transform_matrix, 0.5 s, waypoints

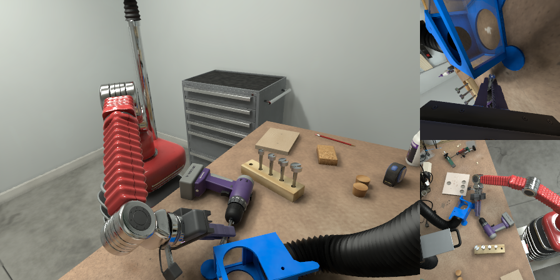R 680 -233 29, 27 77 -58, -72 -24 -66, 11. Camera 935 -610 524, -55 70 -45, 80 60 -5
matrix: 0.645 -0.716 0.267 0.680 -0.588 -0.242 0.771 -0.233 -0.487 -0.655 -0.577 0.029; gripper: 0.011

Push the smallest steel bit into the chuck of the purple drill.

matrix: 0.643 -0.719 0.266 0.677 -0.593 -0.247 0.767 -0.227 -0.485 -0.650 -0.585 0.028; gripper: 0.000
